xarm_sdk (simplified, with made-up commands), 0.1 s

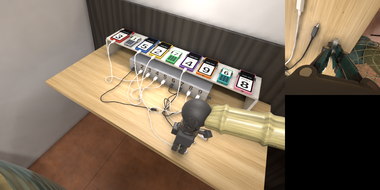R 458 -306 818, 0 0 -100, -96 27 0, 11. Camera 145 -172 1427, 68 7 -73, 16 -98 6
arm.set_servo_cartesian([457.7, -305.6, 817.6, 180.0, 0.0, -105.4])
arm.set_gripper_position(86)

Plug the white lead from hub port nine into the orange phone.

arm.set_servo_cartesian([458.8, -306.5, 839.2, 180.0, 0.0, -104.9])
arm.set_gripper_position(1)
